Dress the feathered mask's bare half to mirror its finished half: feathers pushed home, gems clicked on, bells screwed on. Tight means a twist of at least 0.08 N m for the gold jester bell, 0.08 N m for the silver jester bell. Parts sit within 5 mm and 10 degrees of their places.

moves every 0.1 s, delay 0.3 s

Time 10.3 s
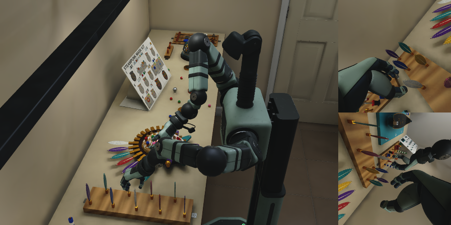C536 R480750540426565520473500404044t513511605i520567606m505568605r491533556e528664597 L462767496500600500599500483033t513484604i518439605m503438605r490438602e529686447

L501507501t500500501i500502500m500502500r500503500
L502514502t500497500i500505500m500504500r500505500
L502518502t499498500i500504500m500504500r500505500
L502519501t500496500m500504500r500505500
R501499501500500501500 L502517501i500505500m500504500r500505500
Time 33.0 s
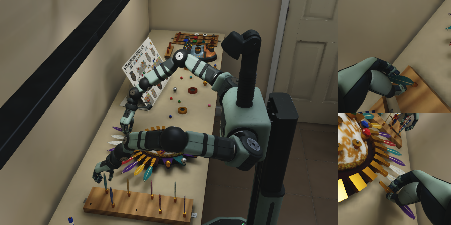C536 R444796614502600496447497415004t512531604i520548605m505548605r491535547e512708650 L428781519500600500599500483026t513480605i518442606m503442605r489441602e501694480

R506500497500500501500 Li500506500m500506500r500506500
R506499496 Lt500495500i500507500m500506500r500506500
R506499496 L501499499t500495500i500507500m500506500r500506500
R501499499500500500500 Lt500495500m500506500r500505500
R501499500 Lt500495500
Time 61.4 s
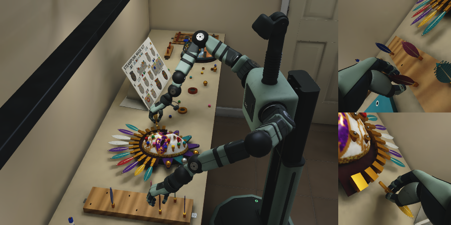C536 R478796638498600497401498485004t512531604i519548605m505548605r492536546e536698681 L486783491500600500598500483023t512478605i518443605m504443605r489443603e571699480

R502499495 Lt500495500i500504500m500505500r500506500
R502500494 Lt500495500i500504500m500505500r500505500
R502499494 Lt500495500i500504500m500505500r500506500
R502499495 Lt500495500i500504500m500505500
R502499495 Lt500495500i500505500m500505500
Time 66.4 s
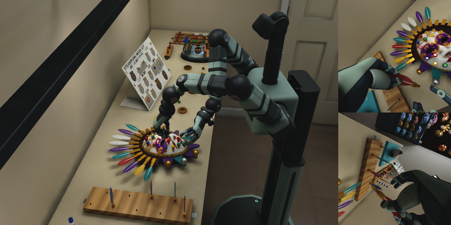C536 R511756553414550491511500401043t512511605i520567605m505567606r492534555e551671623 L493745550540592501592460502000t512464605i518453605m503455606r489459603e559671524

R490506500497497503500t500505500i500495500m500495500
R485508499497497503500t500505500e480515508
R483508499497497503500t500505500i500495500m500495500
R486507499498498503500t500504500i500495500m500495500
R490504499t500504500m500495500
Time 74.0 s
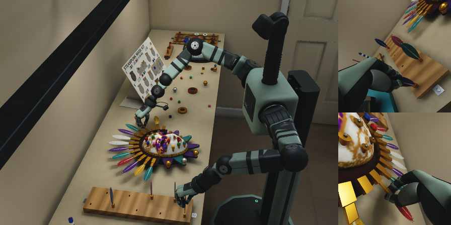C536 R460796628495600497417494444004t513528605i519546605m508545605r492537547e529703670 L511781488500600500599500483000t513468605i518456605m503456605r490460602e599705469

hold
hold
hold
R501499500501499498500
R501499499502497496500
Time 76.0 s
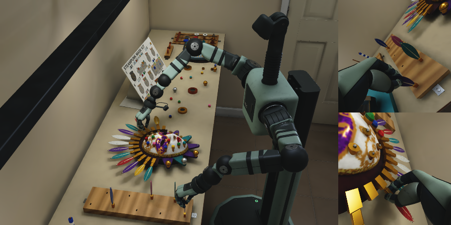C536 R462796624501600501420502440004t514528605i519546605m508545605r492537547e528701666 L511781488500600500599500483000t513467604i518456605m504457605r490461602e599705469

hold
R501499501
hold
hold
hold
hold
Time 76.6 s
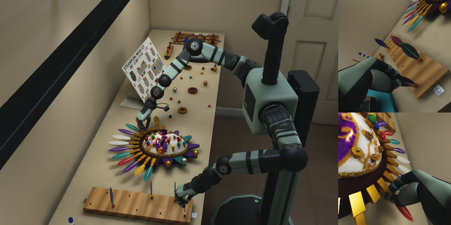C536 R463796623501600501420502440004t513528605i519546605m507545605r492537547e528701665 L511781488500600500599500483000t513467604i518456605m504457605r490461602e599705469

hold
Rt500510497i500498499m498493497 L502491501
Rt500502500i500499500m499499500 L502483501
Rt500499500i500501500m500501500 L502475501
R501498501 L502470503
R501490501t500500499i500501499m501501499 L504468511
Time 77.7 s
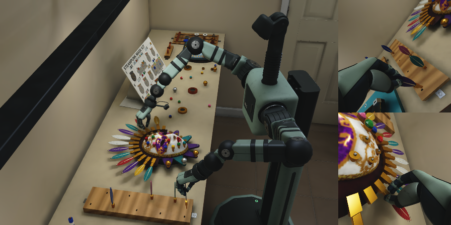C536 R463792623501600501420502440008t513526604i519547604m508546605r492537547e530698666 L512765492500600500599500483000t513467604i518456605m504457605r490461602e601697471

R523464467505488511500t499489500i500513500m499513501r500499505 L500493518500499498500e487493505
R528477458506485514500m498510500r500499504 L499489533500499495500e476482514
R530487456506483514500t500496500m498506500r500499504 L493487543500498492500e466469527
R530490458506482514500t500499500 L487487546500497489500e459464537
R531490458507482515500 L482489545499497487500
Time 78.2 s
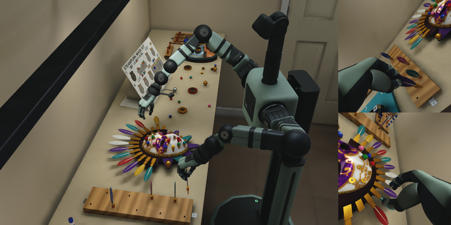C536 R469770615491600504427497431034t513515605i520562605m507562605r492535551e538682665 L513758504502600500599498484000t513467604i518456605m504457605r490461602e598692474

R531490457507483515500 L479490543499497485500
R531490456506483515500 L477490540500496484500
R532490456506483515500 L477490539500496484500
R532490456506483515500e508492470 L477491537500496484500
R531490457506482515500 L479491534500496485500
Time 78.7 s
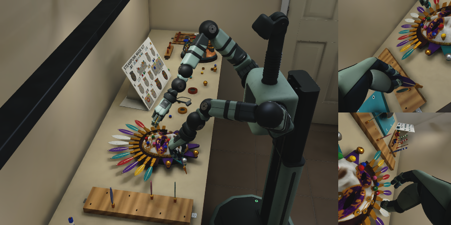C536 R484764592462592508455490411044t513511605i520567605m505567605r492534555e544673652 L506752526523597500597477489000t513467604i518456605m504457605r490461602e577676493

R530490458507483515500 L482492530499497487500
R529491459507484514500 L485493525499497490500
R527492464505485512500 L489495518500497492500
R523492470504487510500 L493496513500499494500
R517494478503491508500 L496498507
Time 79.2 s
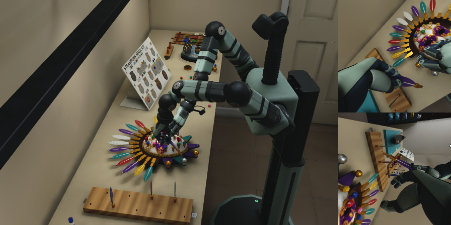C536 R499758569436577501488492401044t513511605i520567605m505567605r492534555e550668636 L494747544550587502587450496000t513467604i518456605m504457605r490461602e556675521

R511496485502494506500 L500499503
R506498492501497503500
hold
hold
hold
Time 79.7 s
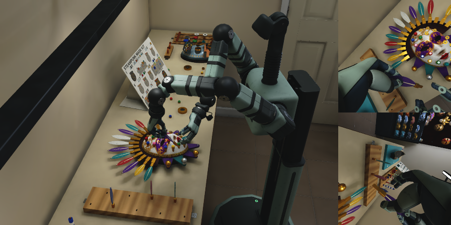C536 R510755554424565492510499400044t513511605i520567605m505567605r492534555e557666624 L490746550557582503582443498000t513467604i518456605m504457605r490461602e550678533

Lt502489496i500505498
hold
hold
hold
hold
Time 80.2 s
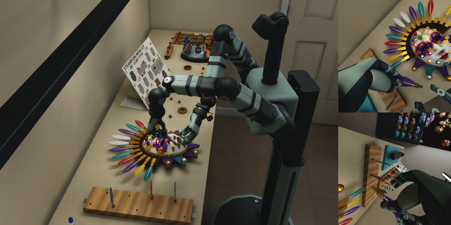C536 R510755553424564492510500401044t513511605i520567605m505567605r492534555e557666624 L490746550557582503582443498000t513467604i518456605m504457605r490461602e550678533

R495506499501499502500t500504500i500497500m500497500
R488512498502499504500t500506500i500495500m500495500
R485514498 L501500500
R486511499501500501500t500505500i500496500m500495500
R492506500t500504500i500496500m500495500
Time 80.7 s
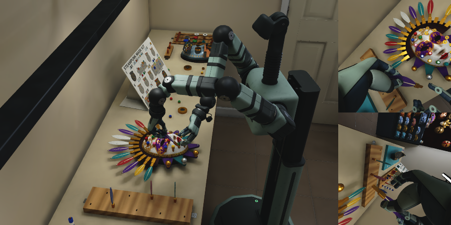C536 R508756553423563492511501401041t513512605i520566605m505566605r492534555e556667623 L490746550557582503582443498000t513466604i518456605m504457605r490461602e550678533

Rt500504500i500496500
Rt500504500i500496500m500496500 L503499501500499500500
Rt500504500i500496500m500496500
Rt500505500i500496500m500496500 L501499501500500500500
Rt500505500i500496500m500495500
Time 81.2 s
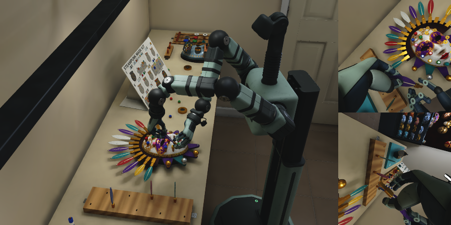C536 R503760552422562492511502401027t513519605i520559605m505559605r492534555e552671620 L490746550557582503582443498000t513466604i518456605m504457605r490461602e550678533

Rt500505500i500496500m500496500 L501500501
Rt500505500i500496500m500495500
Rt500505500i500496500m500495500
Rt500505500i500496500m500495500
Rt500501500i500496500m500497500
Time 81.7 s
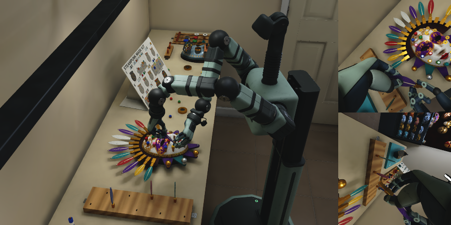C536 R503760552422562492511502401015t513526605i520554605m505553605r492534555e552671621 L490746550557582503582443498000t513466604i518456605m504457605r490461602e550678533

Ri500495500m500501499
Rt500505499i500499500m500498499
Rt501513496i499497499m500495498r500500499
Rt502520493i499495497m500492497r500500497
Rt502519493i498492497m500491496
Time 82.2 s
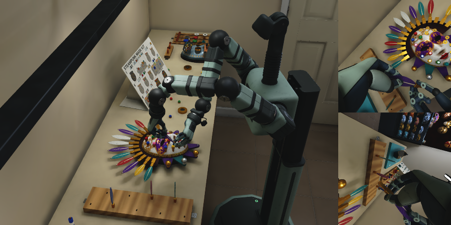C536 R503760552422562492511502401010t513527605i520549606m505550605r492534555e552671621 L490746550557582504582443498000t513466604i518456605m504457605r490461602e550678533

hold
Rm499491496r500500498
Ri499492497r500500498 Lt501492497i499504498m500504498
Rt501516494r500500498 L501499501501501500500t500497499i500502499m500501499
Lt500501500i500499500m500499500
Rr500500498 L502499500501501500500r500499500
R501499502 L502500499500501501500t500501500i500499500m500499500r500498500
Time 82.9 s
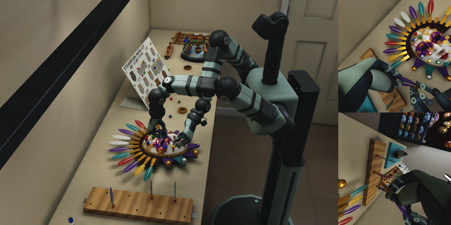C536 R503760552422562492511502401005t513531604i519549605m505548605r492534551e552671621 L490746550557582504582443498000t513467604i518455605m504457605r490461602e550678533

R500499511 L504502491500501504500i500499500m500499500
R498500521499502499500r500501498 L507505481500502508500t500503500i500497500m500497500r500496500
R494502531497506496500 L511509469500503513500t500507500i500493500m500491500r500494500
R489505538495511493500 L514512459500503517500t500511500i500490500m500489500r500486500
R485507541492515490500e485505531 L516514451501504520500t499510500i499490500m500489500r500484500
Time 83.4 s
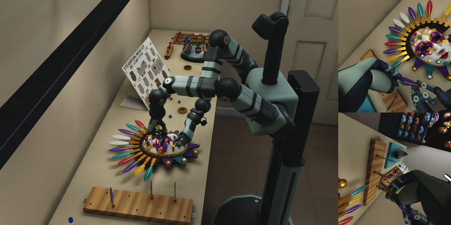C536 R503760554422562493511502401004t512531604i520548605m505548605r492534549e551671622 L490746548555583503583445496002t513469604i519454605m503455605r490460602e551678530

R483509542491518488500i499494498m500491496r500501499e485507532 L517516446501505521500t499506500
R481510542491519487500 L517517446500505522500r500493500
R481510543491519487500 L517518450500505521500r500497500
R481510544491519487500 L514519461500504517500
R481510544491519487500 L510520472500503512500
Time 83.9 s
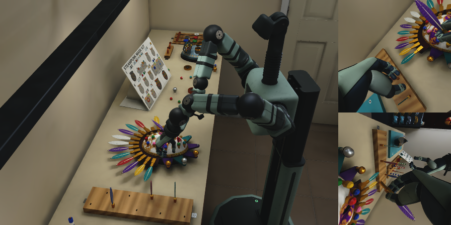C536 R496764573431572501489492401004t512531604i520548605m505548605r492535547e546671636 L497754526527596501596473489024t513479604i518442605m503442605r490444602e569677499

R480510545491520488500 L506523484500501507500
R480510545491520488500 L503526494
R481511544490519487500 L501526499
R481510544490519487500 L500524501
R481510544491519487500 L501521501
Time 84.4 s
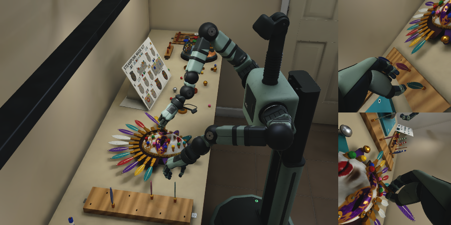C536 R486770596453588509452484414004t513531604i520548605m506548605r492536546e542675652 L502765507500600500599500483026t512480604i518441605m503441605r490441602e586690478

R482510544491519487500 L502519501
R482510544491519488500e497516524 L501518500
R482511542491518488500e496517522 L501516501
R485516536493515490500e493519515 L501508501
R488522528495512492500 L501502501
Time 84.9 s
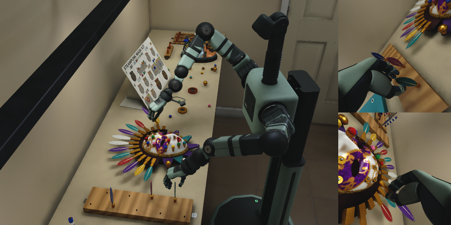C536 R475776618480598506422487439004t513531604i520548605m506548605r492536546e540681666 L502778507500600500599500484026t512480604i518441605m503441605r490441602e583695477

R494527517497507495500t503516494
R497529508498504498500
R499526503
R501520501
R501511500
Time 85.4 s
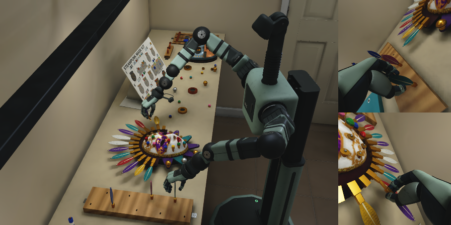C536 R468787634497600497408497462004t513531604i520548605m506548605r492536546e536691673 L502782507500600500599500484026t512480604i518441605m503441605r490441602e581697476

R501503500
hold
hold
hold
R501500500500499500500 Lt500499500i500501500m500502500r500501500
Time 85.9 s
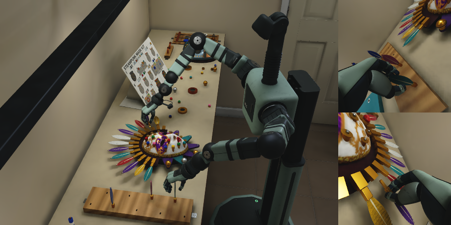C536 R468796635498600497407497463004t514531604i520548605m506547605r492536546e533697673 L502782507500600500599500484026t512480604i518441605m503441605r490441602e581697476

R502500500501497500500 Lt500496500i500504500m500505500r500504500
R503499499502495500500t500516494
R503499498502494500500 Li500504500m500505500r500504500
R503499498502494500500 Lt500497500i500504500m500505500r500504500
R503499497501496500500 Li500504500m500505500r500504500
R502499496501498500500 Lt500497500i500504500m500505500r500504500
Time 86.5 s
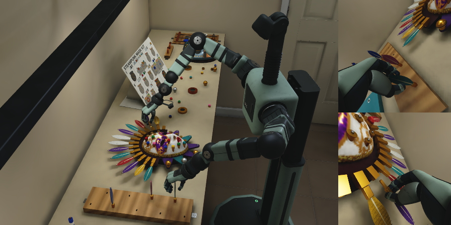C536 R468796635498600499409497459004t514531604i520548605m506547605r492536546e533696673 L502782507500600500599500484019t512477604i518445605m503445605r490444602e581697476

R503500495 Lt500497500i500504500m500505500r500504500
R503500495 Lt500497500i500504500m500505500r500504500
R503499496 Lt500497500i500504500m500505500r500504500
R503499496 Lt500497500i500505500m500505500r500504500
R503499496 Lt500496500i500505500r500505500
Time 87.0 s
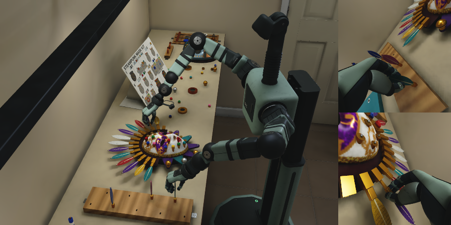C536 R469796633498600501411498454004t514531604i520548605m506547605r492536546e532696671 L502782507500600500599500484009t513473604i518450605m503453605r490450602e581697476

R503499495 Li500505500r500505500
R503499495 Lt500501500i500502500r500504500
R503500496 Lt500496499i500502499m500503499r500506500
R503500496 Lt501491497i500504498m500504498
R503500496 Lt501487496i499505497
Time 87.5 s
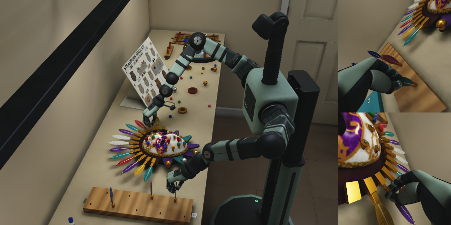C536 R470796630498600500411498454004t514531604i520548605m506547605r492536546e532695670 L502782507500600500599500484001t513470604i518456606m503457606r490457602e581697476

R503499496 Lt501489496
R503499496 Lt501489496i499507497m501505497
R502499497
hold
Lm500505498
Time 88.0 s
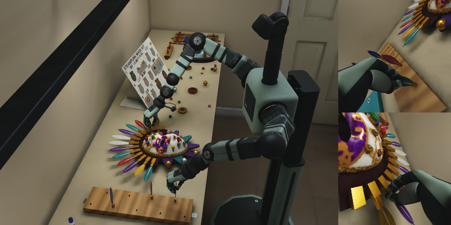C536 R471796628498600501411499454004t514531604i520548605m506547605r492536546e532695668 L502782507500600500599500484000t513468604i517457605m503458605r490462602e581697476

hold
Rt500512496i499496498m499493497 L501498500
Rt500504499i500498500m499498499 L501491500
Rt500499500i500501500m500501500 L501483500
L502475501
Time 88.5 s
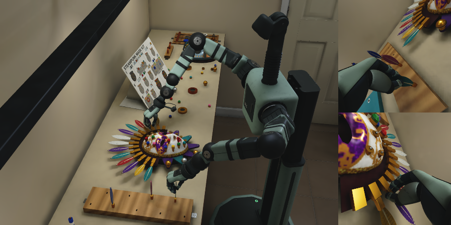C536 R471796627498600501411499454004t514531604i520548605m506547605r492536546e532695668 L502782507500600500599500484000t513468604i517457605m503459605r490462602e581697476

R502498500i500501500m501501500 L502470504500501499500
R502489500t500500499i500501500m500501500 L502467511499501497500e499483510
R502478500t501498500i500503500m500503500 L502467520498501494500
R502464500500499500500t500494500i500507500m500508500r500499503 L502471529498501491500
R504455499501498501500t500490500i500510500m500510500r500499504 L502475533498501491500
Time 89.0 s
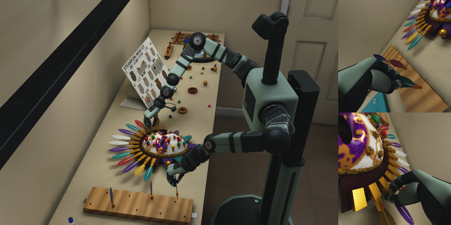C536 R472795627498600501411499454009t513528605i520550605m506549605r492536546e532695668 L502771508501600500598499483000t513468604i517457605m503459605r490462602e584693477

R511450489503495504500t499489500i500512500m499512500r500500505 L502485523499501494500
R521452476505492507500t499488500i500512500m499511500r500499505e522468491 L502494509
R530463462508487510500m499509500r500499504e519471483
R536476454511484513500t500494500r500499504e515475474 L502499501500500499500t499490497
R538483453512483514500e513477466 L501492517499501494500
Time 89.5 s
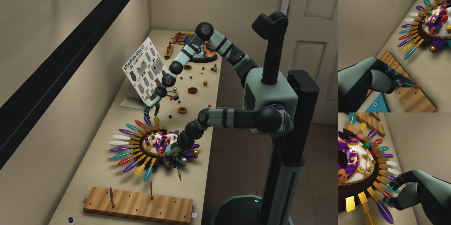C536 R474774624494600503414496449030t513518605i520561605m506560605r492535551e540682668 L503759520514599497597486481000t513468604i517457605m503459605r490462602e579681488

R538485454511483514500e514479461 L501485535498502490500
R538486456510482514500 L501482546497503487500
R539487456510482514500 L502483548497502486500
R539486455511483514500 L502483547497502487500
R540486453511483514500 L503484544498502487500
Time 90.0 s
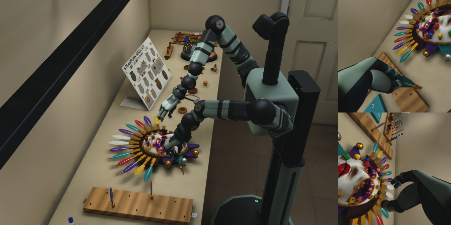C536 R493762601467593515435489425044t513511605i520568605m505568605r492534555e550668654 L503755529524597495595476480000t512468604i517457605m503459606r490462602e574676495

R540487453511483514500e519496464 L503485541498502488500
R538488456511483514500e505503477 L503486539498502489500
R533488462510485512500e499505482 L502488536498502490500
R527490469508487510500e498505483 L501490531498502491500
R521492476505490508500e496506487 L501492523499501493500
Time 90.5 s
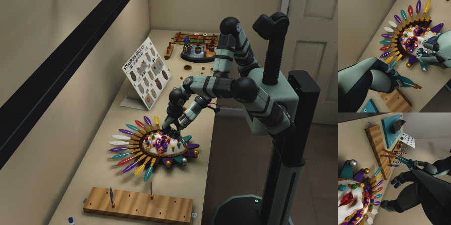C536 R513755577438577517465493406044t513511605i520568605m505568605r492534555e564660630 L504746552546588490586453478000t512468604i517457605m503459606r490462602e563670518

R515495483504493506500e494506492 L502494516500500495500
R509497491e495504496 L502497508500500498500
Lt500489496i500506498
hold
hold
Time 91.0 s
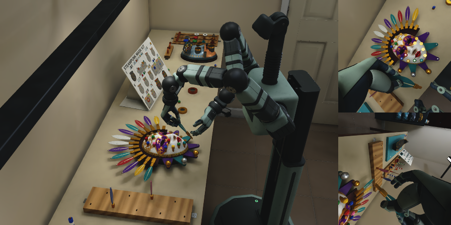C536 R524750563424564512485500401044t513511605i520568605m505568605r492534555e563663622 L504742565557581487578442477000t512468604i517457605m503459606r490462602e558671535

hold
R493504501497499501500t500503500i500498500m500498500
R485508501495498501500t500507500i500495500m500495500
R483511502496499500500
R486510502498499500500t500505500i500495500m500495500
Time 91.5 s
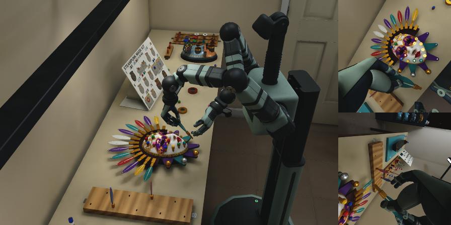C536 R524750563424564511485500401044t513511605i520568605m505568605r492534555e563663622 L504742565557581487578442477000t512468604i517457605m503459606r490462602e557671535

R493506501t500505500i500495500m500495500
Rt500504500i500495500m500495500
Rt500504500i500495500m500495500
Rt500505500i500495500m500495500
Rt500505500i500495500m500495500
